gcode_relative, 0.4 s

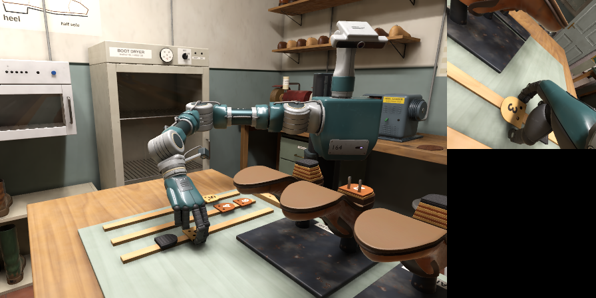R 461 -487 848, 1 0 -100, 81 59 1, 63, tips 15 8 124, 24 85 125, 6 86 125, -10 40 66, -21 39 59. Base. Camera 1098 -396 1208, -97 -3 -23, -3 100 1

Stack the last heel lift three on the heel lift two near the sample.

G91 G1 X0.4 Y-0.3 Z-0.2 A0.0 B0.0 C0.0 S52.3
M100 (thumb) -0.1 5.4 0.0
M100 (index) 0.0 -5.2 0.0
M100 (middle) 0.0 -5.1 0.0
